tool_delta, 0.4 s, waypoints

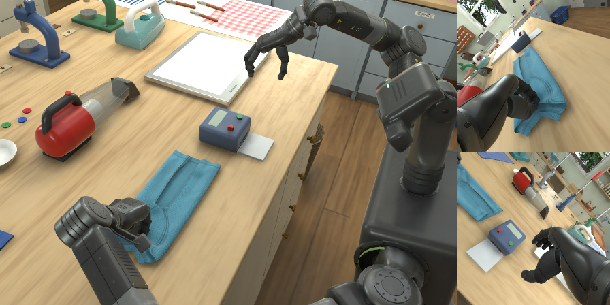R 146 577 994, 0 100 0, -99 0 13, 65, tips 15 7 124, 21 87 126, 4 87 125, -12 88 122, -28 90 109. L -142 751 557, 5 99 11, -38 12 -92, 0, tips 14 -46 121, 21 -54 125, 4 -53 123, -12 -51 122, -28 -53 109. Camera 1649, 5 66 75, 100 -7 0

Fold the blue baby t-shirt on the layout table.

R500500500t500500500i500500500m500500500r500500500l500500500 L501495481498500500500t503494498i500506498m500501499r500500500l500500500
